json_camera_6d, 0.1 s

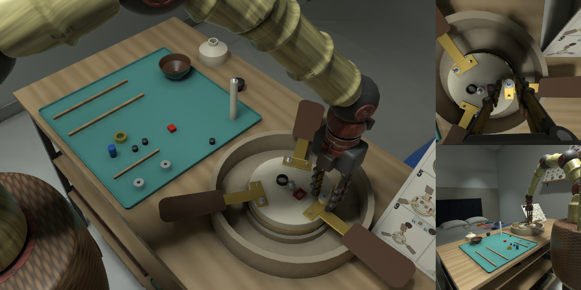R 231 106 937, 1 67 74, 69 53 -49, 32. Base. Camera 868, -1 -67 -74
{"arm": {"position": [0.231, 0.106, 0.937], "rotation": [0.722, -0.519, 0.458, 0.692, 0.531, -0.489], "gripper": 0.032}, "base": [0.000, 0.000, 0.000]}

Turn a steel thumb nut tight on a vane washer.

{"arm": {"position": [0.232, 0.105, 0.937], "rotation": [0.271, -0.721, 0.638, 0.963, 0.192, -0.191], "gripper": 0.032}, "base": [0.000, 0.000, 0.000]}
